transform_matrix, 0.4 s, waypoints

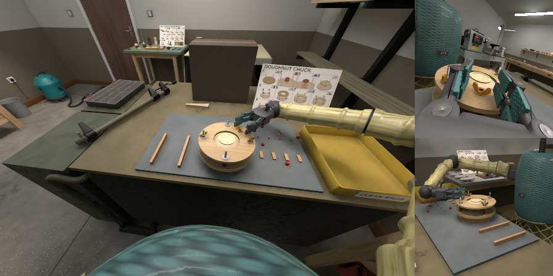R 621 -80 150, -70 71 5, 71 70 0, 52. Camera 132 10 517, 72 10 -69, 13 -99 0
matrix: 0.034 0.712 -0.701 0.621 -0.036 0.702 0.711 -0.080 0.999 0.001 0.050 0.150; gripper: 0.052

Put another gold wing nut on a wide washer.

matrix: -0.118 0.576 -0.809 0.620 0.059 0.817 0.574 -0.081 0.991 0.020 -0.130 0.169; gripper: 0.047
